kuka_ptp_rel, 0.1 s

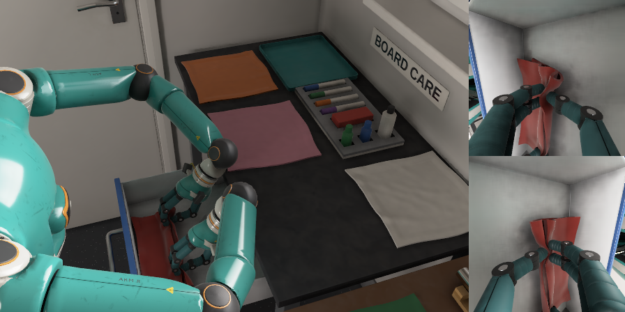R joints 95 41 -75 88 109 -95 -114, 380 -67 714, -61 0 -79, -79 -1 61, 1, tips 0 -7 143, 12 11 146, -12 10 146. L joints 95 44 -75 89 -70 95 66, 383 82 714, -61 0 -79, 79 0 -61, 2, tips 0 8 142, 12 -11 146, -12 -12 146. Torso joints 357. Base. Camera 324 -682 1622, 21 70 -68, 95 -30 -1

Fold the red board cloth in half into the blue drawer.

R: PTP_REL {A1 0.03, A2 -0.06, A3 0.02, A4 -0.28, A5 -0.01, A6 -0.09, A7 -0.20}
R: GRIP(0.0)
L: PTP_REL {A1 0.06, A2 -0.12, A3 0.00, A4 -0.34, A5 0.00, A6 0.10, A7 -0.18}
L: GRIP(0.0)
